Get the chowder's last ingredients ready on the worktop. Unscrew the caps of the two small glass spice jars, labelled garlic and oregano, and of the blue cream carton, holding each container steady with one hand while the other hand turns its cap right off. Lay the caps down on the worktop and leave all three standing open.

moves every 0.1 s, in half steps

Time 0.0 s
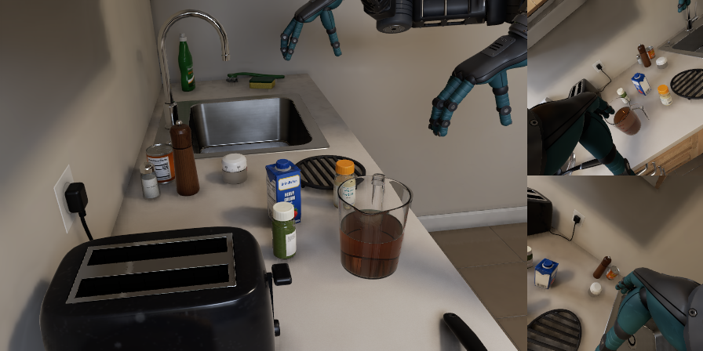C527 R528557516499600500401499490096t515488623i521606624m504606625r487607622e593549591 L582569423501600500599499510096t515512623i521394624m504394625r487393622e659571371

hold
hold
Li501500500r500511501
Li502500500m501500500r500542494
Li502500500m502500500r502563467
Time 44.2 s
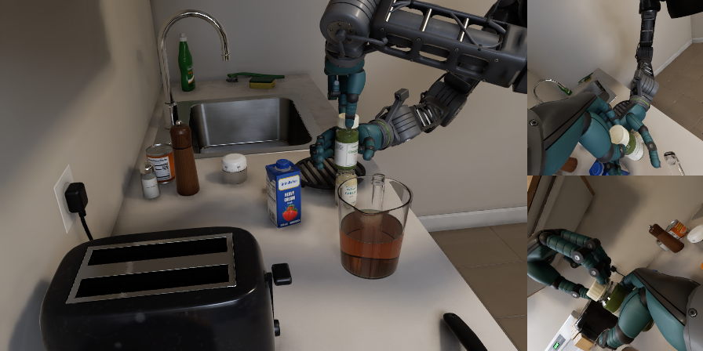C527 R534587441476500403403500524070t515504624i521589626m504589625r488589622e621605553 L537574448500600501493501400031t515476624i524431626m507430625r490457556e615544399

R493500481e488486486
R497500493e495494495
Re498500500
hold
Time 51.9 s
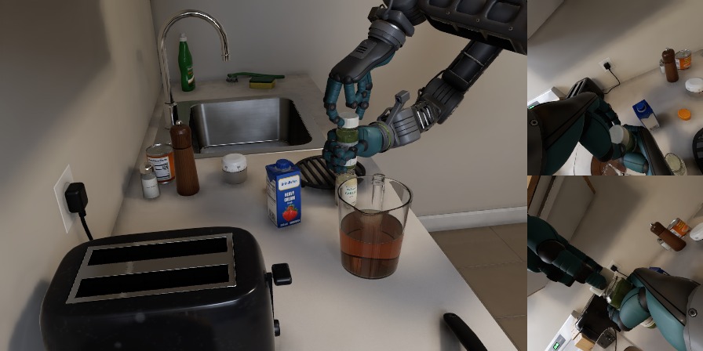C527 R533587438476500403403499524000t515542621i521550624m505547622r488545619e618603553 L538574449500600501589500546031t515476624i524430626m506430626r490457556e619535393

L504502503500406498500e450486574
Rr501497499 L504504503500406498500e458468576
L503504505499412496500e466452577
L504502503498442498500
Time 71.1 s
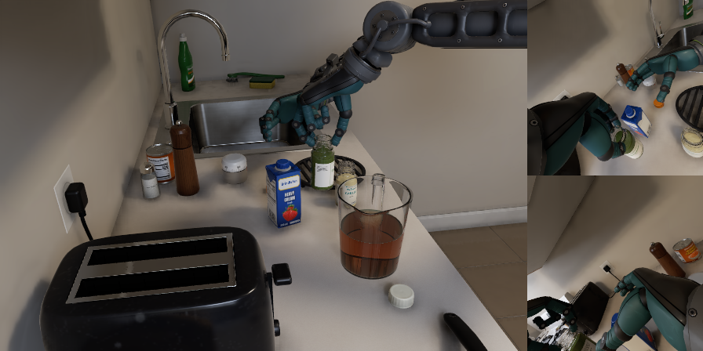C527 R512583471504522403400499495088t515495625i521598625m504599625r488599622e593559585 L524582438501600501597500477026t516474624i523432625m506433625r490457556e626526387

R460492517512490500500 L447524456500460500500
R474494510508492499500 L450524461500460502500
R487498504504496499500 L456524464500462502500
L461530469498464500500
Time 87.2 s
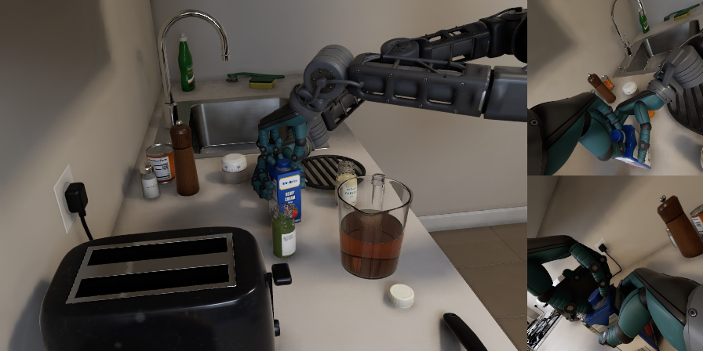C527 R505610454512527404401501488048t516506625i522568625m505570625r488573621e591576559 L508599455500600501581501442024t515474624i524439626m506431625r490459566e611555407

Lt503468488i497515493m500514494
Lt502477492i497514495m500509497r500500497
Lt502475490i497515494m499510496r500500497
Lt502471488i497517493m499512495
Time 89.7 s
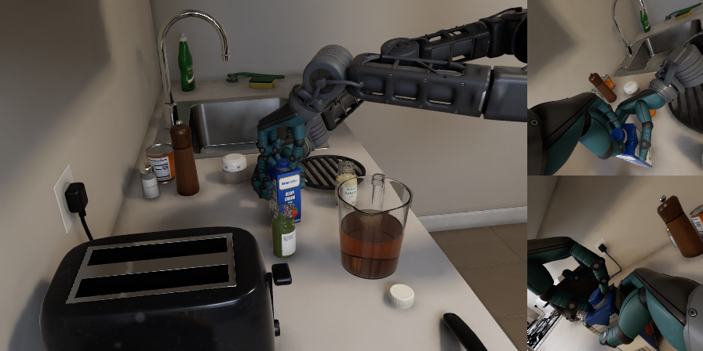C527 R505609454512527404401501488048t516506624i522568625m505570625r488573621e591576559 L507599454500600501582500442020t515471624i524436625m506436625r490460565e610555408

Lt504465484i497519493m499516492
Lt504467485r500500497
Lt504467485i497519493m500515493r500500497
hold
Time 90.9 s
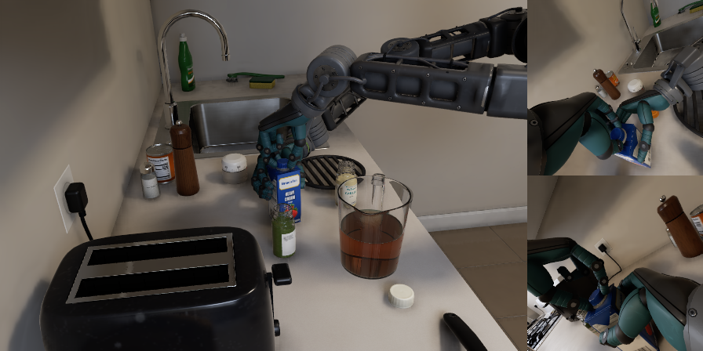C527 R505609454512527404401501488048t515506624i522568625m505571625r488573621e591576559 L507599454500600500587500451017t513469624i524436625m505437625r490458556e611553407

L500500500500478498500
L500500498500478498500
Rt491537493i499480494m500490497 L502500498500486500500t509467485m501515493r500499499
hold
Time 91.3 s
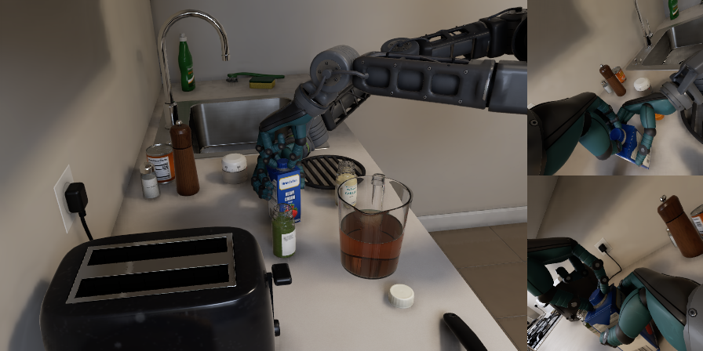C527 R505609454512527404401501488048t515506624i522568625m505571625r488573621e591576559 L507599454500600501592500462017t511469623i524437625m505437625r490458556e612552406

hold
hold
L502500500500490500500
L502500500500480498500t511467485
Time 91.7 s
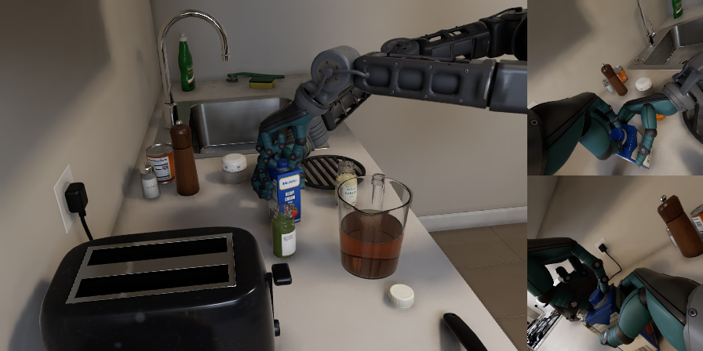C527 R505610454512527404401501488048t515506624i522568625m505571625r488573621e591576559 L507599454499600501594501466017t511469623i524437625m506437625r490457555e612552406

L502502500498474498500e503478505
L502502500498476498500
Rt493536493 L502502500500484500500
L502502498500492500500t513467485m499517492
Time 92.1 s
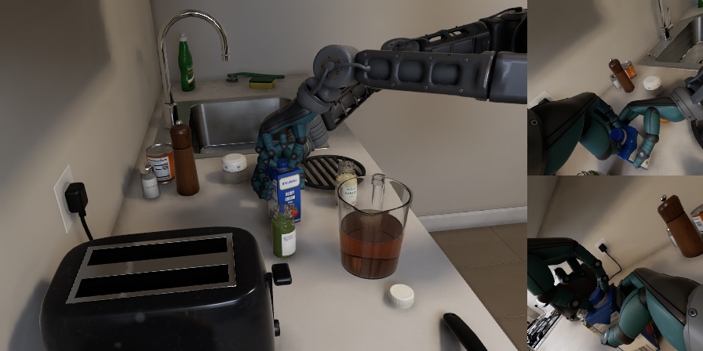C527 R505610454512527404401501488048t514507624i523568626m505571625r488574621e591576559 L507599454499600501598501478017t510469623i524437625m507436625r490457555e612548406

hold
Rt494536494 Lt515466485
hold
R504520501 L502500500500492498500
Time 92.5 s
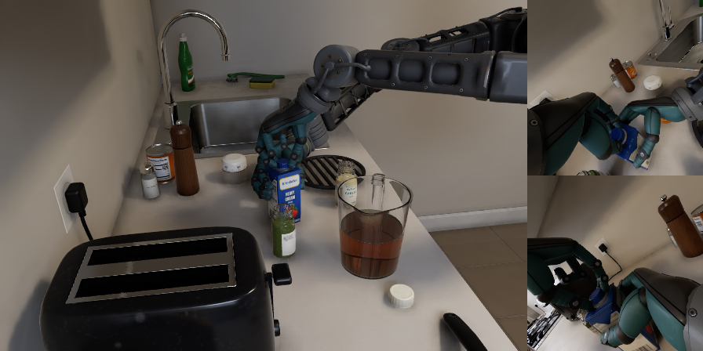C527 R505610454512527404401501488048t514507624i523568626m505571625r489574621e591576559 L507598454499600500598501479018t511469624i524437625m507436625r490457555e612548406

L502502500500484498500
Rt495536494 L502502500500482500500
R506518503 L504502501500482500500
Lt514466484
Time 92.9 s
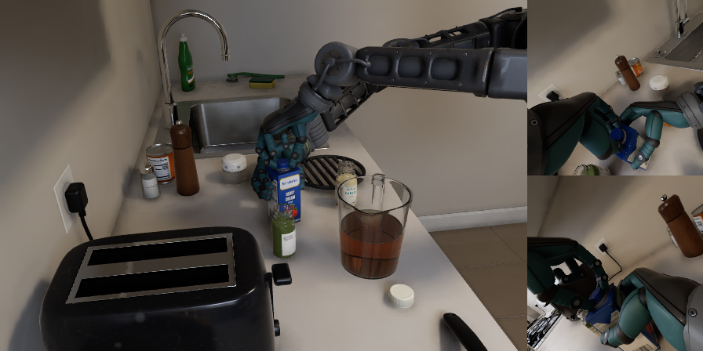C527 R505610453512527404401500488048t514507624i523568626m505571625r489574621e591576558 L507598454499600501599501490018t511469624i524437625m507436625r490457555e612547407

Rt497536494m499490496 L502502498498494500500
R506520503
hold
Lt514465484m498518491
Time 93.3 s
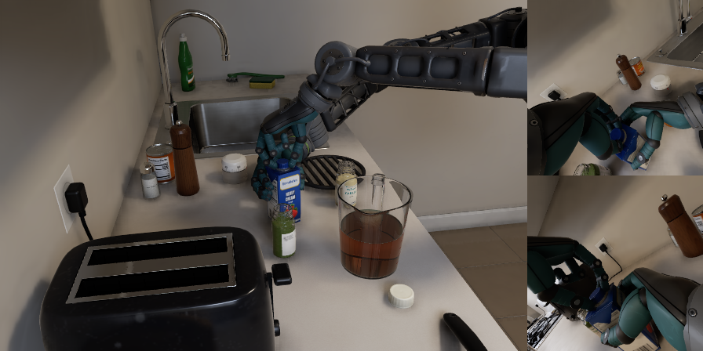C527 R505610453512527404401500487047t514507624i523568626m505571625r489574621e591576559 L507598454499600500600501490018t512469624i524437625m507436625r490457555e612547407

Lt516466484
Rt498535494m500489496 Lt519466484
hold
Lt519466484
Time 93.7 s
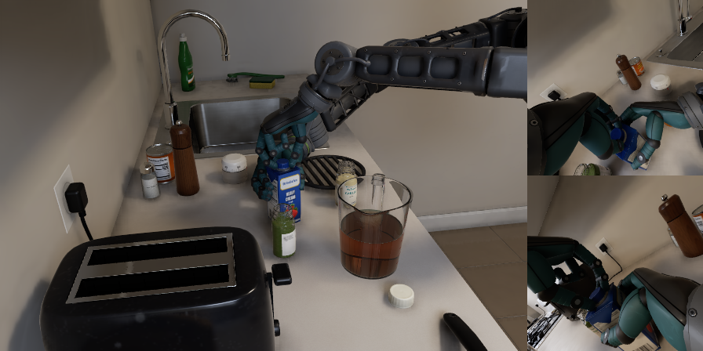C527 R506610453512527404401500487047t514507624i523568626m505571625r489574621e591576558 L507598454499600500599501490018t514470624i524437625m506436624r490457555e612547407

Lm499517492
Rt499535494r500493498
hold
Rt503537494i497480493m499491498r499496499 Lt494486492
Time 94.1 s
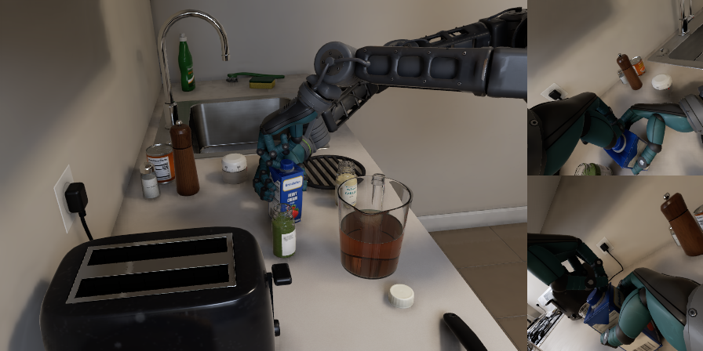C527 R506610452512527404401500487047t514506624i523567626m505571624r489574621e591577559 L507599453499600500600501491000t532443613i522446622m506444622r490457555e612547407

Lt493491495
Lt494492495
Lt495492495
L506500503
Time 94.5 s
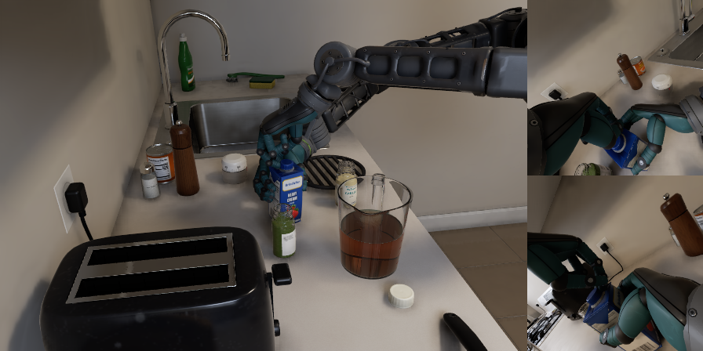C527 R506610452512527404401499487047t515506624i522568625m505571625r488574621e591577559 L507599453499600500600501491000t531442613i521446622m506444622r490457555e612547408

hold
L504492503
Rt500537494m500491497r500496500 L499484504
L499470504
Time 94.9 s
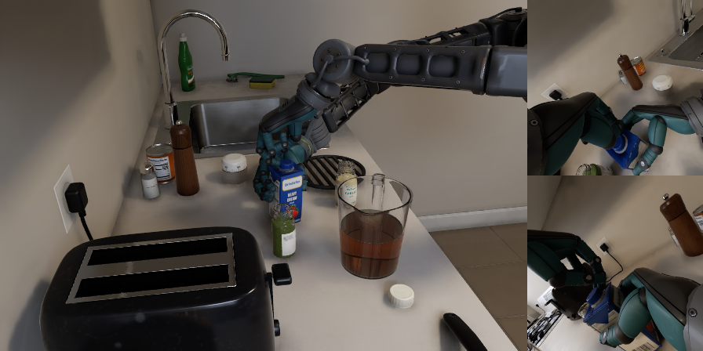C527 R506610453512527404401499488047t516506624i522568625m505570625r488574621e591577559 L506597454500600500600500491000t531442613i521446622m506445621r490457555e611547408

R496518509 L499460504
L504470503
Rt497536494r500495499
R504516503
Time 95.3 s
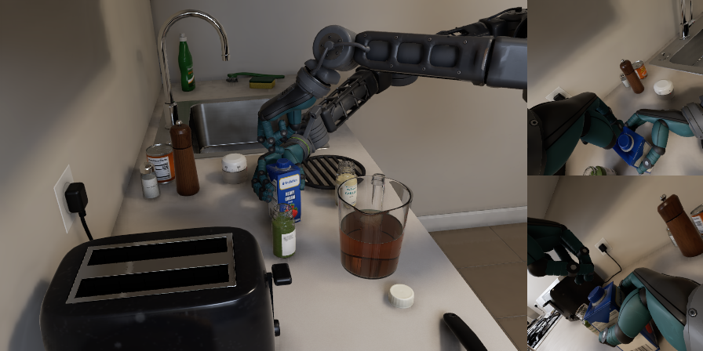C527 R505610453512527404401500488047t517507624i521568625m505570625r488573622e591577559 L506592454500600500600500491000t531443613i521447622m505453617r490457555e611545409

Rt496537494
L502502502500502498500t490515508i502489503m501481509r500502507
Rt495537494 L506502501500514500500t489541511i502480504m501474508
L510502500500528500500t490537510i502480504m501477506
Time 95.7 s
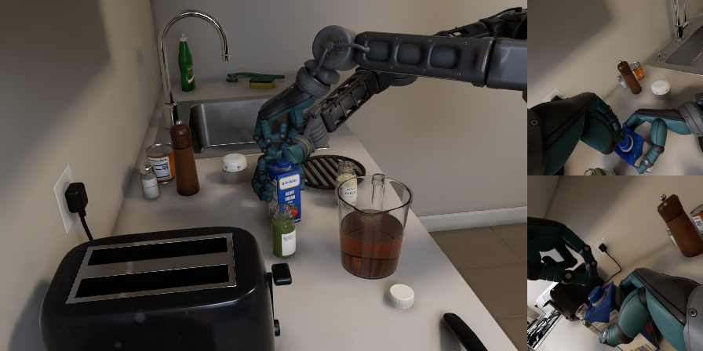C527 R506610454512527404401500488047t516507624i521568625m504570625r488573622e591577559 L507592454500600500599500485018t523466622i523433625m506433624r490459561e612545409

Rt494536493 L513502496500536500500t490529504i501484501m500485501r500501505
L513504498502538500500r500501504e505512485
R504518503 L513502498502536500500t495504500i501497499
Rt493536493i499480493r501495499 L512502500500536500500t498501501
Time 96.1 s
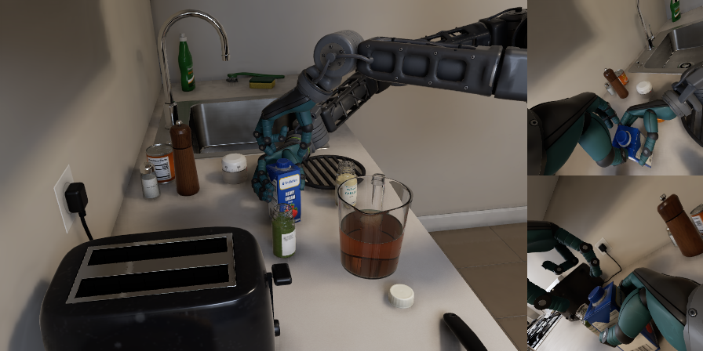C527 R506610453512527404401500488047t516507624i521568625m504571625r488573622e591577559 L509592454500600500592500460046t516484624i524423625m506423625r490460566e613548405

L512504500500536500500
L513504498500536500500
L514502499500536500500
Rt492536493 L512502500500534500500
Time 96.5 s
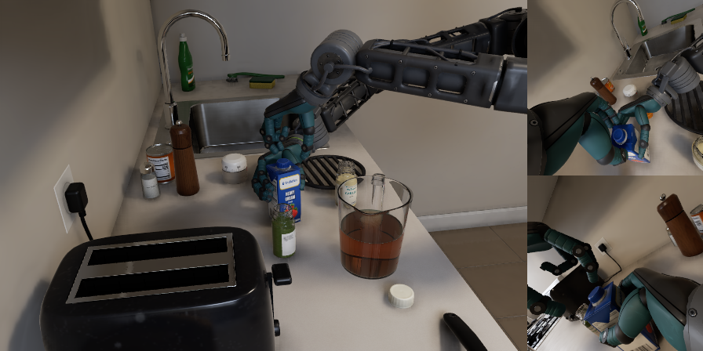C527 R506610453512527404401500488047t516507624i522568625m505571625r488573622e591577559 L511592453500600500578500438046t515484625i524423625m506422625r490460566e612552404

L508504499500522500500
hold
Rt491536493 L502500500500502498500
hold
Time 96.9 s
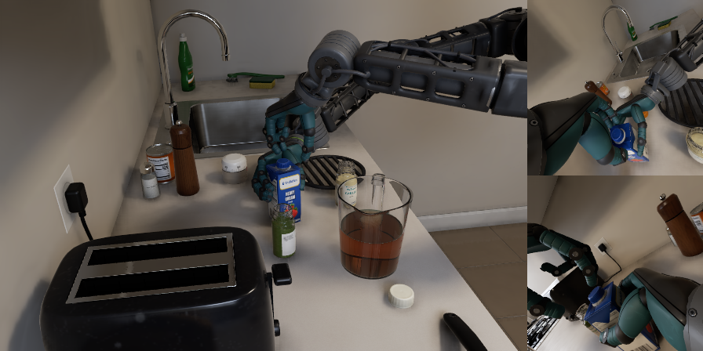C527 R506610453512527404401501488047t515507624i522568625m505571625r488573622e591577559 L511593453500600500574500433046t515484625i524423625m506422625r490460566e612553405

hold
hold
hold
Rt490536493 L504502503
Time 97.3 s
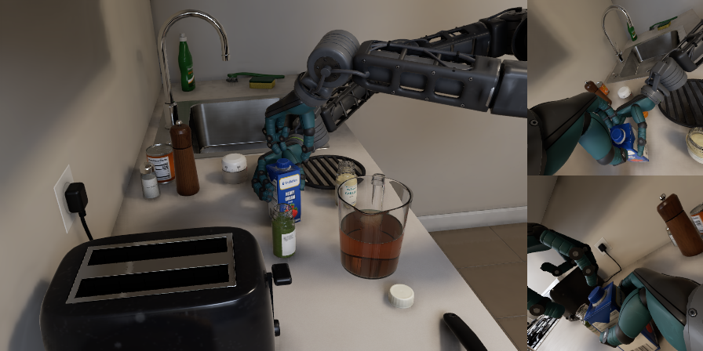C527 R506610453512527404401501488047t515507624i522568625m505571625r488573622e591576559 L511593453501600500574500433046t515484625i524423625m506422625r490460566e612553405

L504504503
hold
R504518503
hold
Rt489536493
Li497499500m498489500r500502505
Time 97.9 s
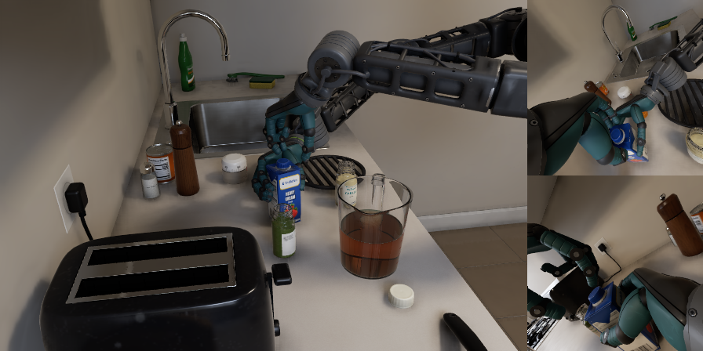C527 R506610453512527404401501488047t514507624i522568625m504571625r488573622e591576559 L512593453501600500574500433046t515484625i524423625m506422625r490460566e612553405

Lr499499508
Lm498492500r499498508
Lr500497508
Lr500499506
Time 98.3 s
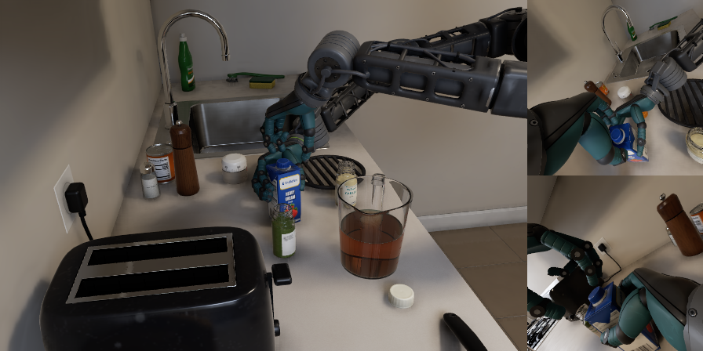C527 R506610453512527404401501488047t514507624i522568625m504570625r488573622e591576559 L512593453501600500574500433052t515484625i521422625m504412625r490459577e612553405

Lr500500505
Lr500501504
Lr500501504
Lr500501504
Rt489536493i499481494 Lr500501504
Lr500500504
Lr500500504
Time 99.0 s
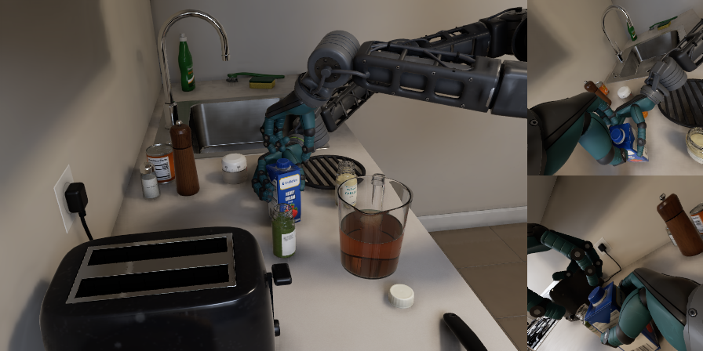C527 R506610453511527404401501488047t514507624i522568625m504571625r488573622e591576559 L512593453501600500574500433052t515484625i521422625m504412625r490460585e612553405

Lr500500504
Lr500500504
L504506501r500500504
L504508501r500500504
L504510501r500500504
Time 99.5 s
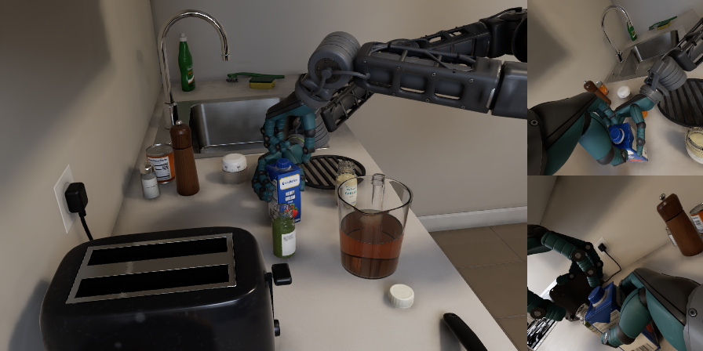C527 R506610453511527404401501488047t513507624i522568625m504571625r488573622e591576559 L512594453501600500574500433052t515484625i521422625m504412625r490460593e612554405

L504510501r500500504
L504510501r500499504
L504508501r500499504
Lr500499504
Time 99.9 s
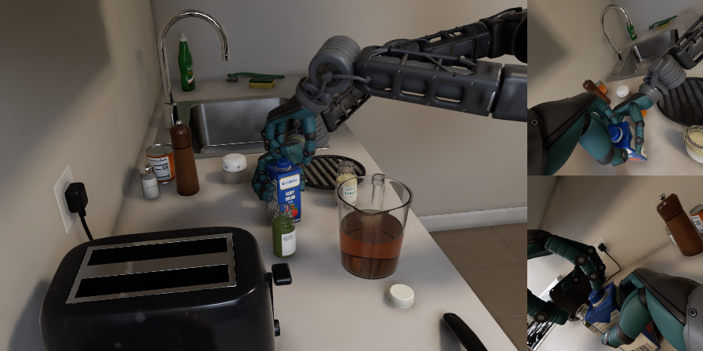C527 R506610453511527404401501488047t513507624i522568625m504570625r488573622e591576559 L512595453501600500574500433052t515484625i521422625m504412625r490459598e612554404

Lr500499504
Lr500499504
Lr500499504
L502502500r500499504
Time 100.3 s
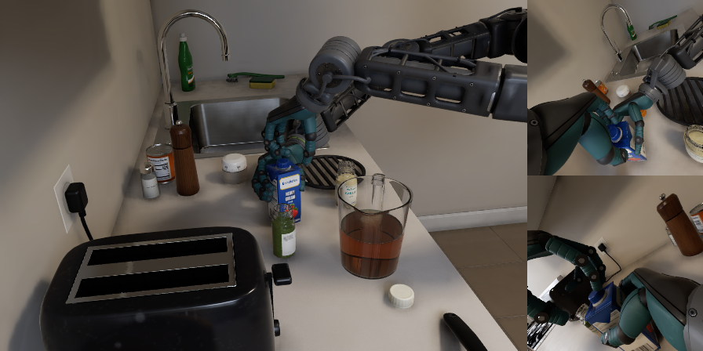C527 R506610453511527404401501488047t513507624i522568625m504570625r488573622e591576559 L512595453501600500574500433052t515484625i521422625m504412625r489458603e612554404

L502504500r500499504
L502508500r500498504
L502510502r500498504
L502508502r499498504
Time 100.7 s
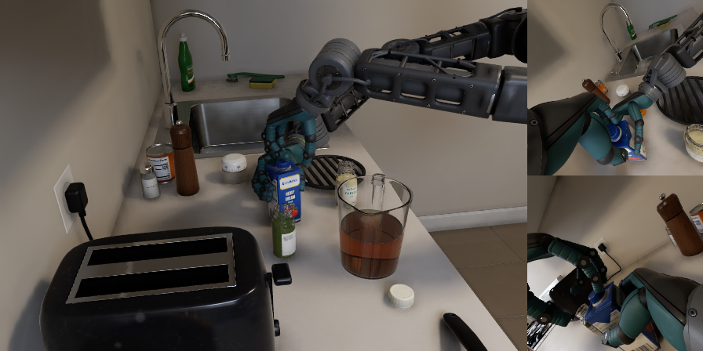C527 R506610453511527404401501488047t513507624i522568625m504571625r488573622e591576559 L512596453501600500574500433052t515484625i521422625m504412625r489456609e612555404

L504508503r499498504
L504508501r499498504
L502508500r500497504
L502508500r500497504
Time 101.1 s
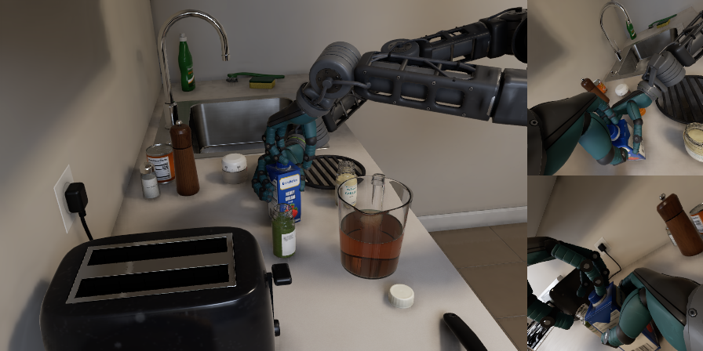C527 R506610453511527404401501488047t513507624i522568625m504571625r488573622e591576559 L512597453501600500574500433052t515484625i521422625m504412625r488453614e612555404

Ri499482494m500490496r500494498 L502508502r500497504
L502508500r499497504
Lr499497503
hold
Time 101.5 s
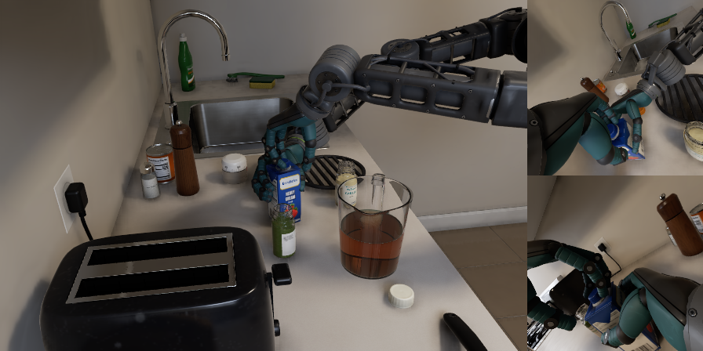C527 R506610453511527404401501488047t513507624i523567625m504570624r488573621e591576559 L512599453501600500574500433051t515484625i521422625m504412625r488449620e612556404

hold
Lt502484500i500507500r500497502
Lt501482500
Lt501483500i500507500r500498501
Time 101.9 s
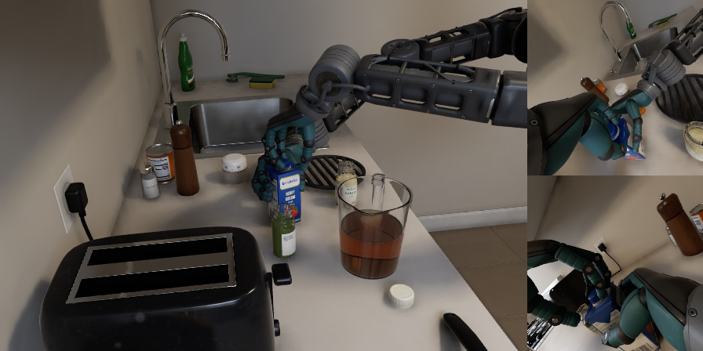C527 R506610453512527404401501488047t513507624i523567625m504570624r488573621e591576559 L512599453500600500574500433043t516476625i521424625m504412625r488447621e612556404

Li499509500r500497501
Li499510500r500496501
Li499511499r500495501
Li499512498r500494502
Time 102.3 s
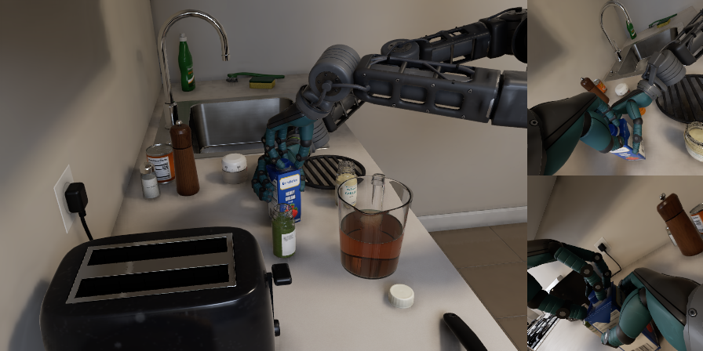C527 R506610453512527404401501488047t513507624i523567625m504570624r488573621e591576559 L512598453500600500574500433029t517464625i521428627m504412625r488446621e612556404

Li498510497r499493502
Li498507498r499492503
Li498505498r499491503
Li498505498r499490504
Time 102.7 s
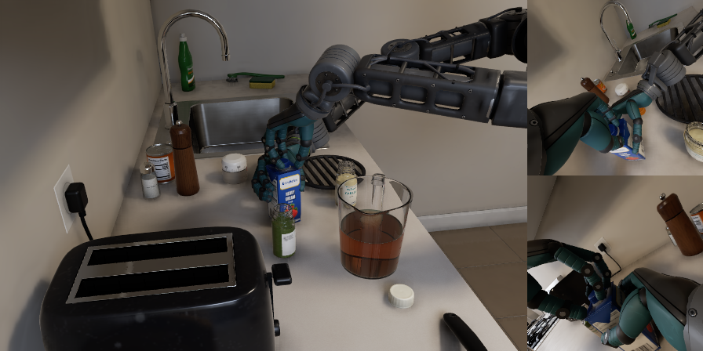C527 R506610453511527404401501488047t513507624i523567625m504570624r488573621e591576559 L512598453500600500574500433029t517464625i521427626m504412625r487445621e612556404

Lr499490504
L502502502500498500500i499508498
L501502504500486500500i499511498r499492503e507488493
L501502506500474500500i500513497r500493502
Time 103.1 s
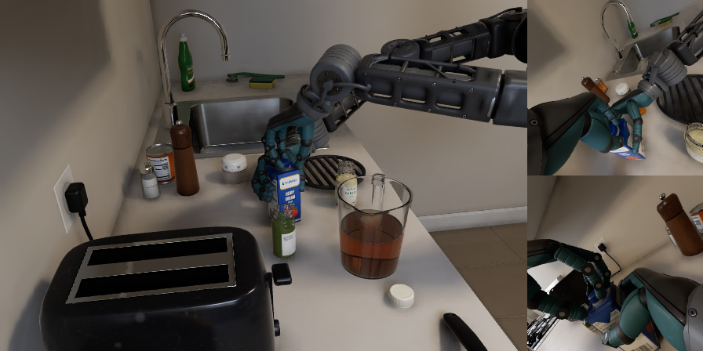C527 R506610453511527404401501488047t513507624i523567625m504570624r488573621e591576559 L512598453500600500576500436029t517464625i521427625m504412625r487444623e613555403

L503502509500468500500i499513497r500494501
L501502508500468498500i499512498r500496500
L501502504500478498500i499510499r500497499
Li498507499r501499499
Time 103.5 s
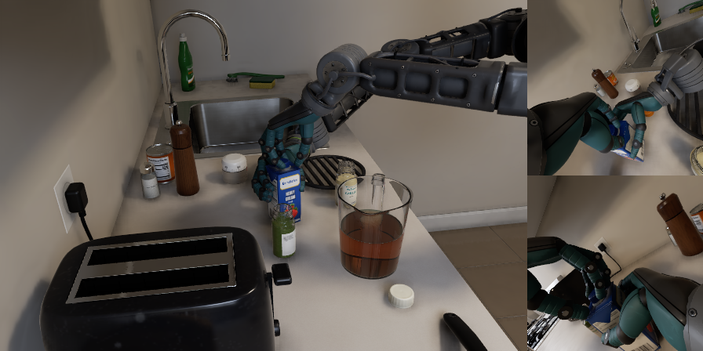C527 R506610453512527404401501488047t512507624i523567625m504570624r488573621e591576559 L512598455500600500588500452026t517464625i522433625m504412625r487444621e614552403

L504502501i497503499r502500500
Li496499499r502501501
L504502503500500500500i496497499r502502501
L504504503500492500500i496498499r502504501
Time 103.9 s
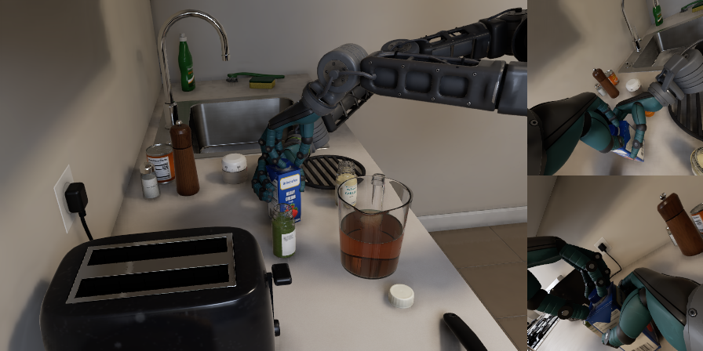C527 R506610453512527404401501488047t512507624i523567625m504570624r488573621e591576559 L512598454500600500588500453028t517464625i521428625m504412625r488445621e614552402

Rt492536493i498483495r500495499 L503504505500484500500r501504501
L503504507500480500500
L501504506502480500500i498501500r499500500
Rt494535493i499482494 L501504504502480498500i499502500r499497499e499484504
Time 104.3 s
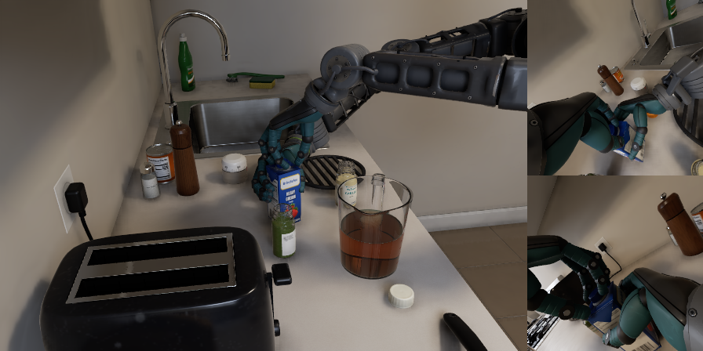C527 R506610453512527404401501488046t511508624i522568625m504571624r488574621e591576558 L512598455500600500593500464028t517464625i520429625m504412625r488448622e614550402

L501504504500482498500i499502501r499493500
L502502502500488500500i500501501r500493500
L500502500500494500500i501499501r500492500
Rt495534494 Li501498500r501493501
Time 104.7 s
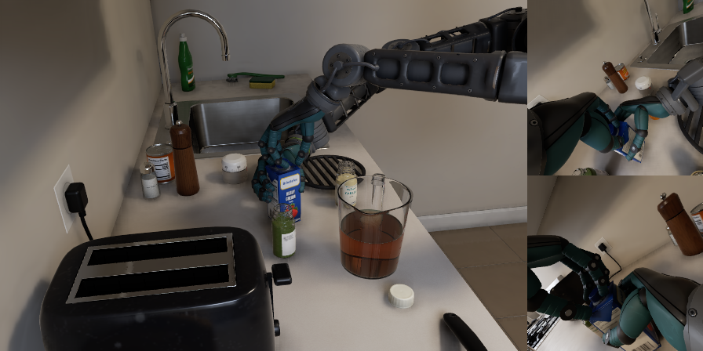C527 R506610453512527404401501488046t511508624i523568625m505571624r488574621e591576558 L512598456500600501596500472028t517464625i521430626m504412625r487444620e614548403

Li500497499r501494503
R503518505 Lt500508500i500493500r501500502
Lt499515499i499489500r501504501
Rt497534494r500494498 Lt499514500i499486501r500506500
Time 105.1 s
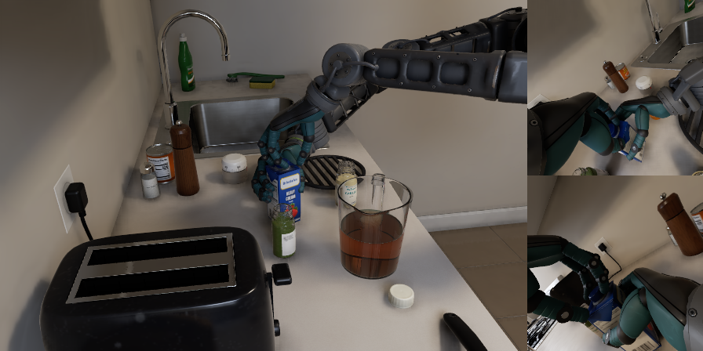C527 R506610453512527404401501488046t511508624i523568625m505571624r488574621e591576558 L512598455500600500596500472037t517470625i522424626m504412625r488445621e614548403

Li498489500r499506500
Li500502500
Lt500501500i500508500r499499500
Lr500496500
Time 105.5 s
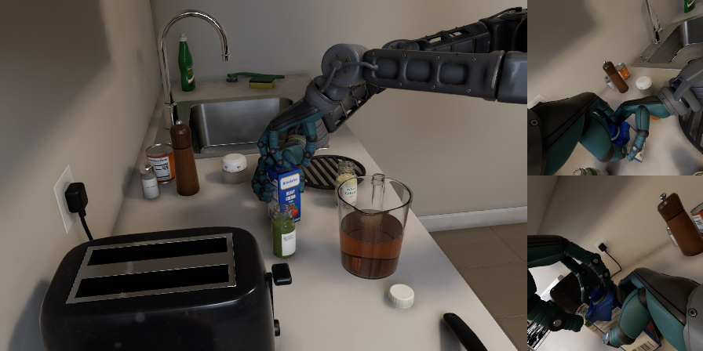C527 R506611453512527404401501488046t511508624i523568625m505571624r488574621e591577558 L512598455500600500596500472048t516479625i521419626m504412625r487450621e614548403

Li500504499
Rt498534494r500494499 Lr500497500
hold
Li500501500
Li500502501
Rt499534494 Lr500499501
L502502502500502500500i500503500r501498501
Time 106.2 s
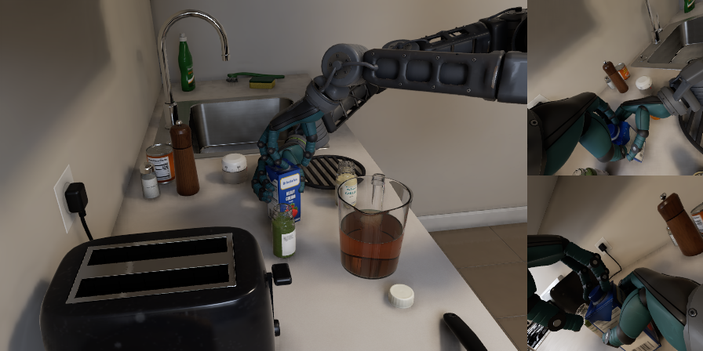C527 R506611453512527404401500488046t512508624i523568625m505571624r488574621e591577558 L512598455500600500596500472046t516479625i521424626m504412625r487445621e614548403

L498502500500514500500r501498501
L492504497500528500500i499502499
L489504496500536500500i499501499r500498501
L487502494500536500500i499499499r499498501
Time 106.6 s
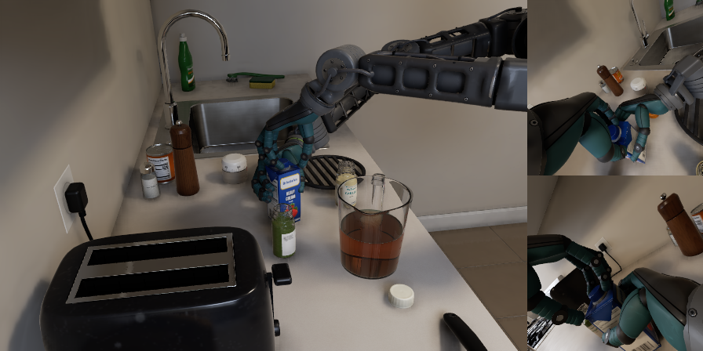C527 R506611453512527404401500488046t512508624i523568625m505571624r488574621e591577558 L510599455500600500590500457045t516479625i521426625m504412625r488444622e613551404

L487502494500536500500i500498499r499500500
Rt500534494m500489496 L487502494500534502500i500498500r499501499
L492504499502522502500r500501499
hold
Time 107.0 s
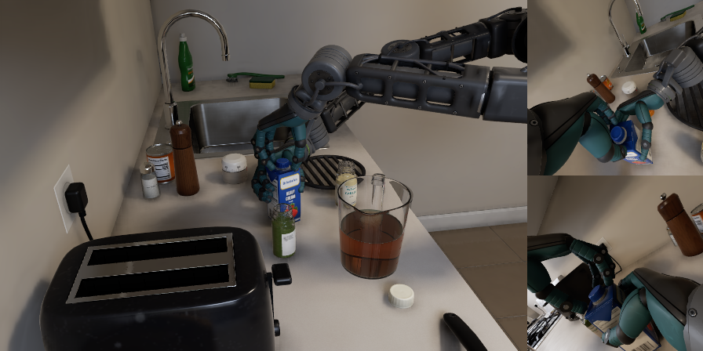C527 R506611453512527404401500488046t512508624i523568625m505571624r488574621e591577558 L507599453500600500579500439046t516479625i520423625m504412625r487445622e610555408

hold
hold
Lt501484500i501507501
R503518505 Lt502481499i502512499
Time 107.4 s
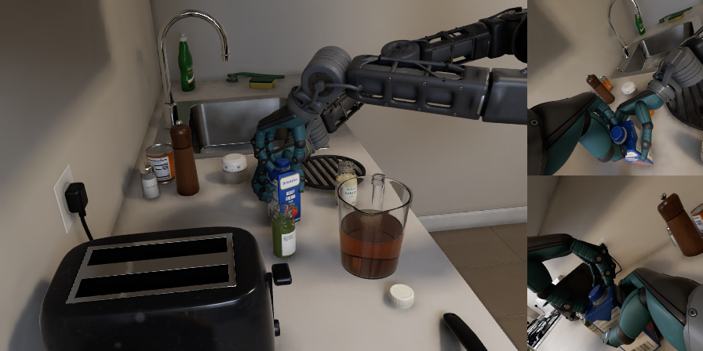C527 R506611453512527404401500488046t512508624i523568625m505571624r488574621e591577558 L507599454500600501579501438045t516478625i520424625m504412625r488445621e610556408

Lt502480497i501512498
Lt502482496i500513497
Lt503474492i499514496
Rt500534494 Lt502472490
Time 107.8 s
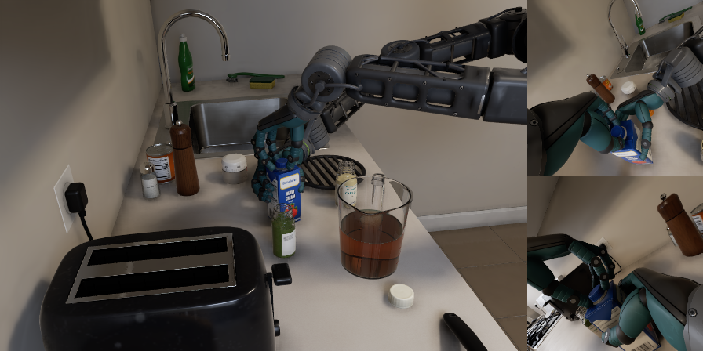C527 R506611453512527404401500488046t513509624i523568625m505571624r488574621e591577558 L507599453500600500579501438030t517466625i523431625m504412625r488445621e610555408

L502502502t501472490
L502502502500500500500t501472489
Lt500472489
Lt500472489
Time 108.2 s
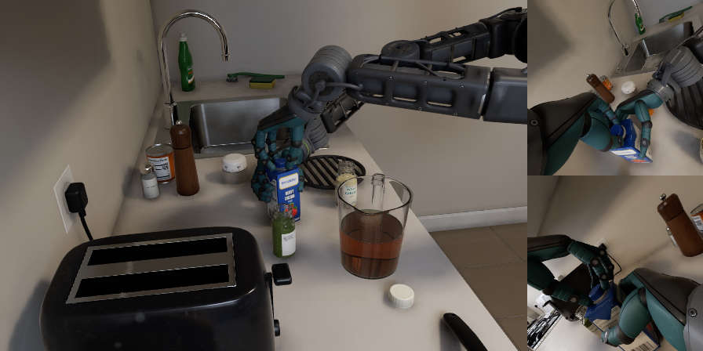C527 R505611453512527404401500488045t514509624i523568625m505571624r488574621e591577558 L508599453500600500579500438028t516463625i523428625m504412625r488445621e610555408

hold
hold
L501502506500486500500
L503504509500470500500
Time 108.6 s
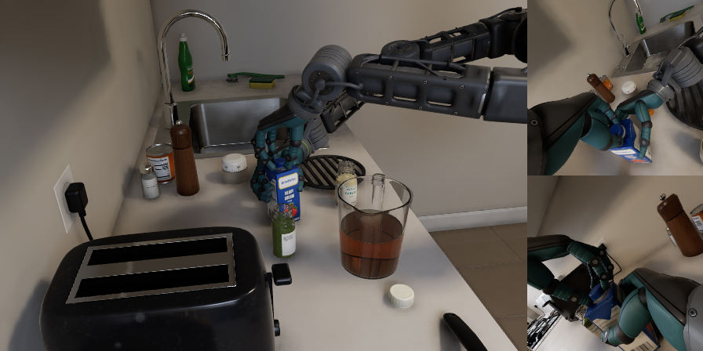C527 R505611453511527404401500488045t514509624i523569625m505571624r488574621e591577558 L508599453500600500581500441027t515462625i523428625m504412625r488445621e610555408

L503504509500462500500e508474489
L503504509500462500500
L501504506500476500500
Rt499532495i497480494r500493498 L501504504502490500500
